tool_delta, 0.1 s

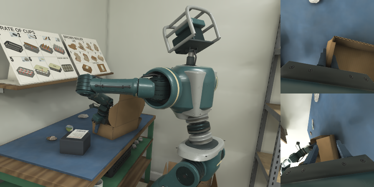R -54 405 1449, -71 55 -45, 32 81 48, 60. L -237 478 1180, -28 94 19, 56 0 83, 9. Base. Camera 518, 1 19 98, 100 -6 0

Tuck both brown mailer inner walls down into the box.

R492479526501501501508 L498501503500500500499 B500500500
